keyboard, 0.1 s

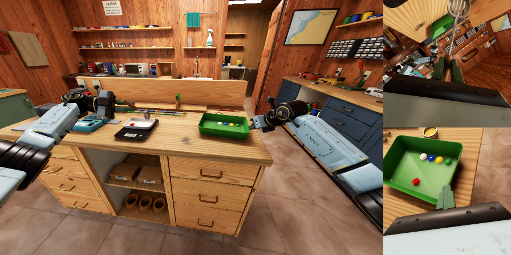R 295 315 545, -19 70 69, 97 1 26, 0. L -270 207 543, 96 15 22, -4 -73 69, 17. Camera 379, 0 50 86, 100 0 0

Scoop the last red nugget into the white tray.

L> d23 r1 s1 e1 j1 x17
